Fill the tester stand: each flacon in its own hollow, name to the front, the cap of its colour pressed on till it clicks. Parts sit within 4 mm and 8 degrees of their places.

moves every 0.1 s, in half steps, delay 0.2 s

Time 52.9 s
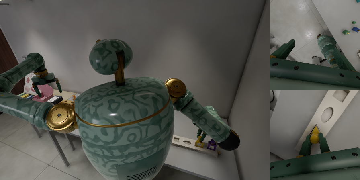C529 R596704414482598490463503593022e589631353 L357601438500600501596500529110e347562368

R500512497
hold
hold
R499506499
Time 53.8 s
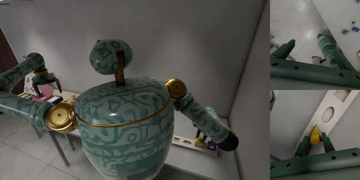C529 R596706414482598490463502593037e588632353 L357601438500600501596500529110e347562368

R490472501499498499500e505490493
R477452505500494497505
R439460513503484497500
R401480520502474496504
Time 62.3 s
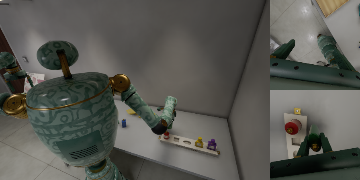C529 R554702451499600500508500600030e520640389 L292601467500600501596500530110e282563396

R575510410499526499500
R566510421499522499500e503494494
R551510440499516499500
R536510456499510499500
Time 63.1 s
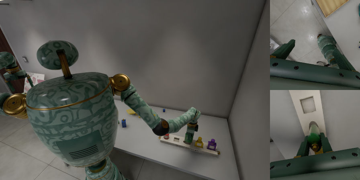C529 R580706421500600500539500592030e521635384 L292601467500600501596500530110e282563396

R493502501
R489506502499502501500
R491510502
R496516501
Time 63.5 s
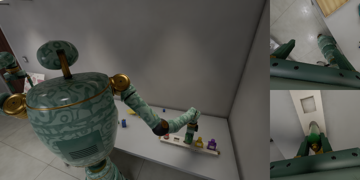C529 R580706421500600500539500592030e520636383 L292601467500600501596500530110e282563396

R500524500
R500530500
R500524500
R500516500
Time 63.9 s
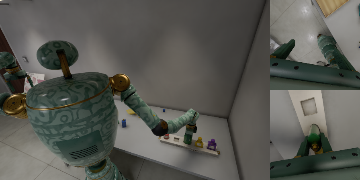C529 R579710421500600499540501592030e520637385 L292601467500600501596500530110e282563396

hold
R500502500
hold
hold
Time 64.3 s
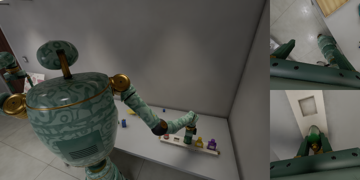C529 R579714421500600499540501592030e520638386 L291601467500600501596500530110e282563396

R500500500
hold
hold
hold
R500498500
hold
hold
hold
R500500500500500500516
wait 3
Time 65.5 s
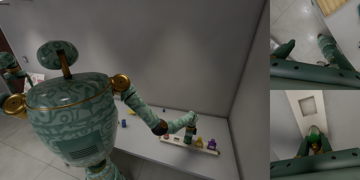C529 R579714421500600499540501592042e520638386 L292601467500600501596500530110e282563396

R500492500
R499460499
R489432502500498500500
R455430519501494501503
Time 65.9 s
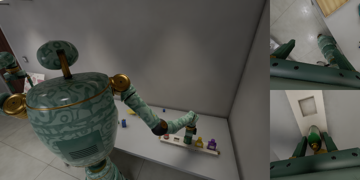C529 R579713421500600499540501592046e520638386 L292601467500600501596500530110e282563396

R421446538501492501505
R399470549499490501500e470504470
R389486553499488501500e471512483
R386496556500488503500e472514490
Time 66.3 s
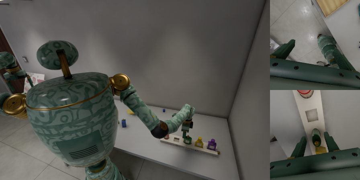C529 R570700426501600500537500593051e518634377 L292601466500600501596500530110e282563396

R387500555500488503504e477516499
R386502556500486503500e481520506
R386502556500486503503e485524514
R386502556500486503500e488526519
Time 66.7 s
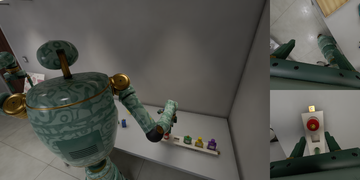C529 R546698437501600499528501596055e511637375 L292601467500600501596500530110e282562396

R384502555501484501500e490528528
R387502555500484500500e490532536
R387500555499486501505e489536548
R386500556500486503500e485538557
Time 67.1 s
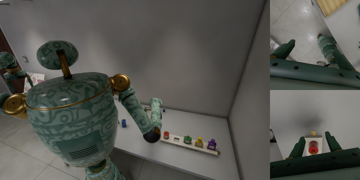C529 R521699449501600500518500598058e509643379 L292601467500600501596500530110e282563396

R387500555501486501500e479542563
R389500553500486500500e470544568
R390500555500486500500e460544575
R390502555500488503500e447540576
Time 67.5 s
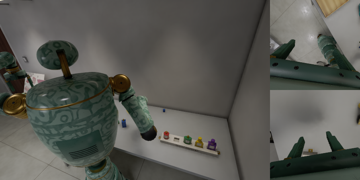C529 R493699463501600500506500600063e503654395 L292601467500600500596500530110e282563396

R392502553500490503500e439536572
R400502548500490500500e438528565
R413502542500492500500
R434504531
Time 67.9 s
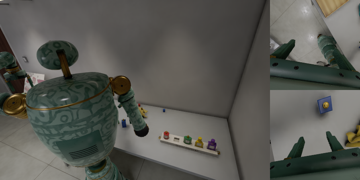C529 R472700474500600500498500600063e494660407 L292601467500600501596500530110e282563396

R454506521501496501500
R477502510
R494500503
hold
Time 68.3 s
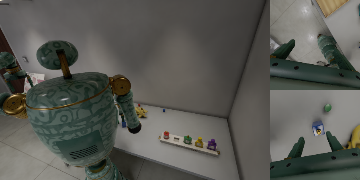C529 R457701481500600500494500600063e484663417 L291601467500600501596500530110e282563396

hold
R504526507500502500500
R507554513
R508564512500502500500
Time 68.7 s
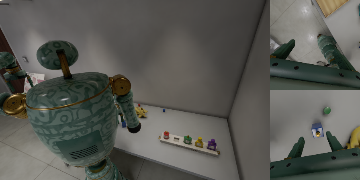C529 R456701481500600500493500600063e484663418 L292601467500600501596500530110e282563396

R504560507
R503546503
R501528501501500501460
R503512500501500501460
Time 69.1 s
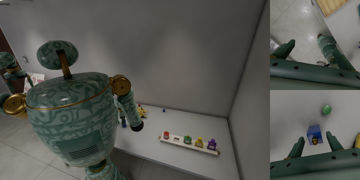C529 R457714484500600499495501600063e489662420 L292601467500600501596500530110e282563396

R501504499501500499460
R501502499500500500490
R501498499500502500490
R512478492500512500490
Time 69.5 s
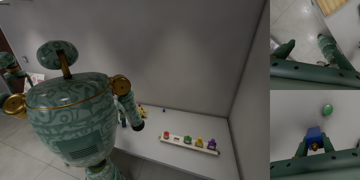C529 R457717484500600500494500600036e490662420 L291601467500600501596500530110e282563396

R526454484500526500500
R557446467500546500500e494500449
R585450454500564500500e495496429
R598458448497576500500e492492426
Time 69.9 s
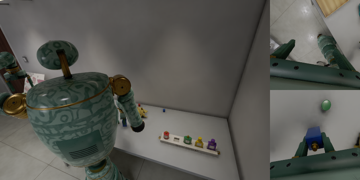C529 R460713482500600500504500600037e490662417 L292601467500600500596500530110e282563396

R598468448497582500500e486490434
R596474450497586500500e478492444
R591476452499586499500e472494455
R587478453499586499500e470496468
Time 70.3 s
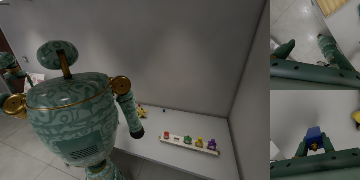C529 R480703472499600500556500583037e488660401 L292601467500600501596500530110e282562396

R585478454497586500500e473498479
R584478455499586501500e475500490
R581478458499586501500e482502498
R578480458497586500500e494502503
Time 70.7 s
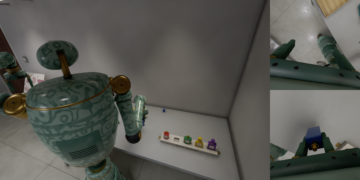C529 R499698462500600500595500532037e482659394 L291601467500600501596500530110e282562396

R580480457497586500500e533490483
R581478455500586500500e577468454
R583476457500584500500e584458447
R583476457499584501500e559466467
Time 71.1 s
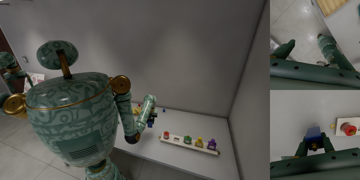C529 R516694452500600500595500468037e483659392 L291601467500600500596500530110e282563396

R583478457499584501500e539476483
R587480456500584500500e532480487
R591488452500584500500e530484491
R594508449500584500500e520496506
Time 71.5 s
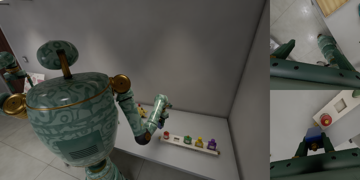C529 R534689443499600500557500418037e497651384 L292601467500600501596500530110e282562396

R591532452500582500500e509508522
R569560466499572499500e494518535
R545576478499560499500e486524538
R522572488499542499500
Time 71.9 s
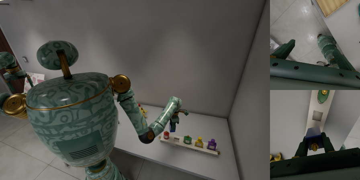C529 R554691432499600501496501400037e502650385 L292601466500600501596500530110e282563396

R506556495499528499500
R499530499499514499500
R497510500
hold
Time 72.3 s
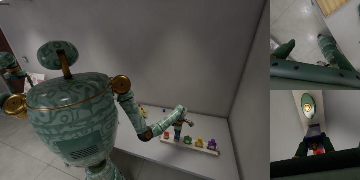C529 R561705429499600500462500408037e500654392 L292601467500600501596500530110e282563396

hold
R498512504499500499500
R498524504497502497500
R500530503
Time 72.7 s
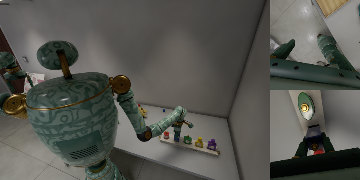C529 R561707429500600500461500408037e499654392 L292601467500600501596500530110e282563396

R499530501499500499500
R500524500
R500516500
R500508500
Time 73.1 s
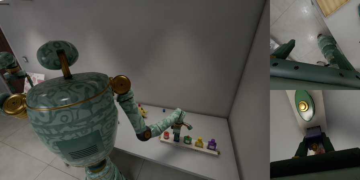C529 R561714429501600498460499408037e498655394 L292601467500600501596500530110e282563396

hold
hold
hold
R500500500500500500500
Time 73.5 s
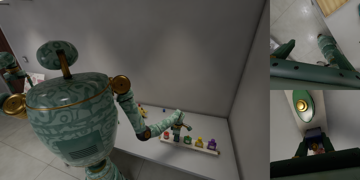C529 R561715429502600498460499408037e498655394 L291601467500600501596500530110e282563396

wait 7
R500500500500500500515
hold
hold
hold
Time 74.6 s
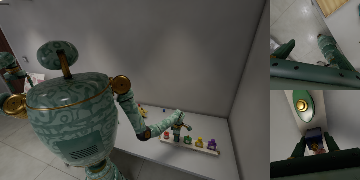C529 R561715429502600498460499408052e498655394 L292601467500600501596500530110e282563396

R500490500
R500454500501498501500
R500422506500492500500
R500424538499482496500
R498446575498472491500
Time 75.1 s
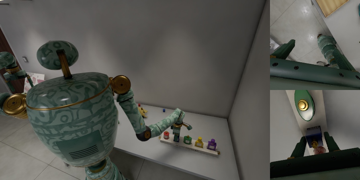C529 R561711430502600498460499408052e498655393 L292601467500600501596500530110e282563396

R496478605498460489500
R496504620496452487500
R496516623499448484500
R496520623502444482497
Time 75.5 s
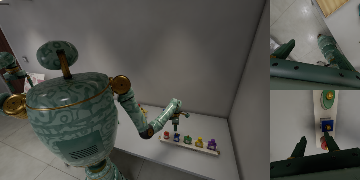C529 R560700444508600498480500402052e503654397 L291601467500600501596500530110e282563396

R498520624505440482500
R497520627506438483500
R495522627509440483500
R493522629512442484500
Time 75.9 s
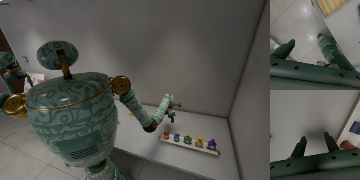C529 R559704471520598503522499403052e510654410 L292601467500600501596500530110e282563396

R495520627513444485500
R495520624512448486500
R494520614510458491500
R493518599510468493500
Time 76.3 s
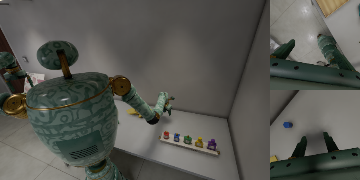C529 R558709500525595519562499422049e515651424 L292601467500600501596500530110e282563396

R495516575509476495500
R496512552506484497500
R497506527
R500502508503498500500
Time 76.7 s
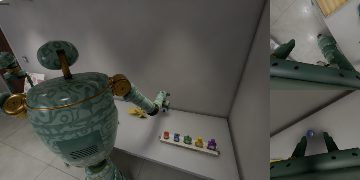C529 R557714521524592531580499441049e516646440 L292601467500600501596500530110e282563396

hold
hold
R501524501
R501546504501502499500
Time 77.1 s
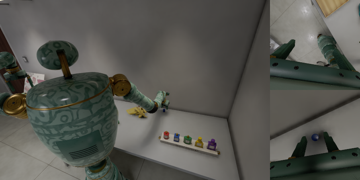C529 R556715525523592533582500443049e516646443 L292601467500600501596500530110e282563396

R501544504
R501532501500500500460
R503516500500500500460
R500502500500500500460
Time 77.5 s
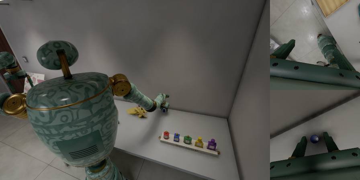C529 R556722525523591534582500443049e514645447 L292601467500600501596500530110e282563396

hold
R500496497
R500478489500504500500
R501458472500508500500
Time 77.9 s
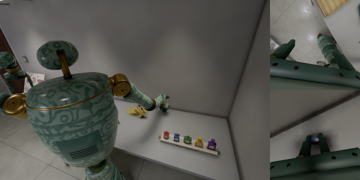C529 R557724525523591533582500443022e513645449 L292601467500600501596500530110e282563396

R504450436501514501500
R506452403501520501500
R506460386499526501500
R508466381499530501500
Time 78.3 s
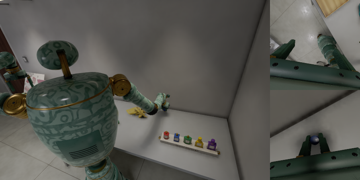C529 R557717518525591532578500438022e516648437 L292601467500600500596500530110e282563396

R508472379497534500500
R507474377497536500500
R508474376499536501500
R508474376500536500500
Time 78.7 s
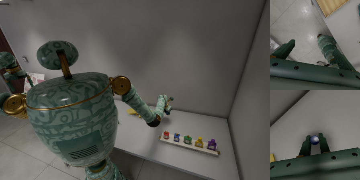C529 R558708493531591526563501422022e514651413 L292601467500600500596500530110e282563396

R508476376499536499500
R508476376497534500500
R508476376499532501500
R507478377499530501500
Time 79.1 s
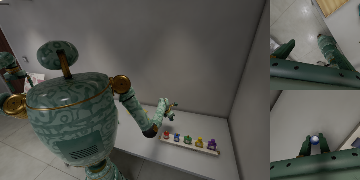C529 R560702466538591517540501408022e506651393 L292601467500600501596500530110e282563396

R506482388499526501500
R506490403500520500500
R505502425500514500500
R502512449499510501500
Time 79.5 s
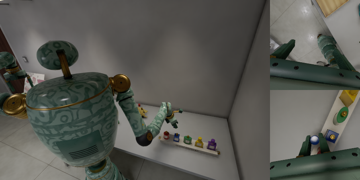C529 R562697441540591508519501402022e497648378 L292601466500600501596500530110e282563396

R501510475
R500504492499502499500
hold
hold
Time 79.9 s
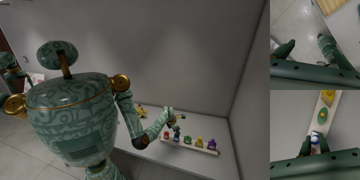C529 R562698429540591505512500401022e493645372 L292601466500600501596500530110e282563396

R500500506499500499500
R501500510496500498500
R501506507
R500514503
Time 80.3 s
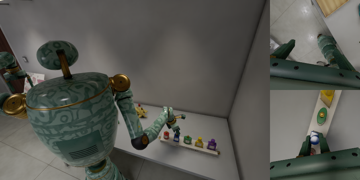C529 R562698429541591504511499401022e493646373 L292601466500600501596500530110e282563396

R500518500
R500522500
R500522500
R501520499
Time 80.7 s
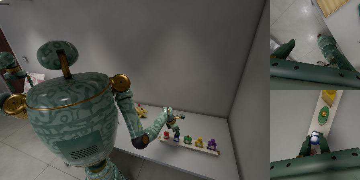C529 R562701430542591503511498401022e493647374 L292601467500600501596500530110e282563396

R501516499
R503514500
hold
hold
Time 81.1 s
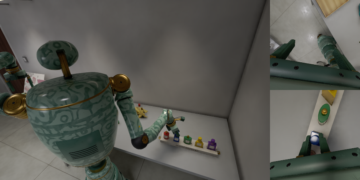C529 R562705430542591503511498401022e492648375 L291601467500600501596500530110e282563396

hold
R500506500
R500500500500500500516
hold
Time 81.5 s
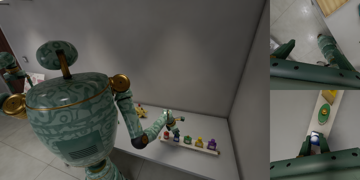C529 R562705430542591503511498401022e492648375 L291601466500600501596500530110e282563396

R500498500
hold
R499492501
R497468508500498500500e507490490
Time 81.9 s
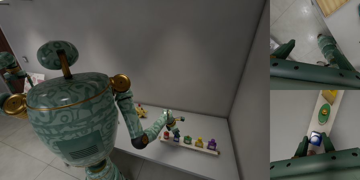C529 R562705430542591503511498401038e492648375 L292601467500600501596500530110e282563396

R489444521501494499500e512490492
R471450557501486499500
R452472593501480499503
R444492614500478497500
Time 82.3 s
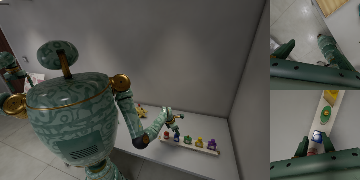C529 R561698432542591504513498401038e493646374 L292601467500600501596500530110e282563396

R443504618500476497500
R441508616502472496500
R440510615502470496503e509522560
R439510613503470497500e513518561
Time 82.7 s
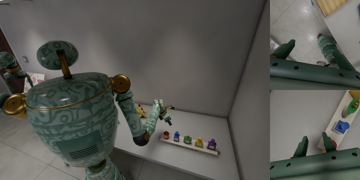C529 R550695455543590512529499404041e494653385 L292601467500600501596500530110e282563396

R440510615504468496500e513516564
R440510615504466496500e513514567
R440510615504466496503e514510571
R440510615504466499500e514508574
